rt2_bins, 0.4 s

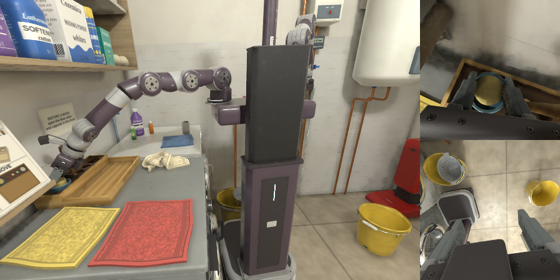R 321 -432 206, 0 0 -100, 0 -100 0, 94. L -184 838 76, -6 64 -77, 100 8 -1, 45. Base. Camera -848 352 416, 93 -12 -34, -14 -99 -4

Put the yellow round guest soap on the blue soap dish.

0 128 128 128 128 128 128 0 128 128 130 129 127 128 93 128 128 128
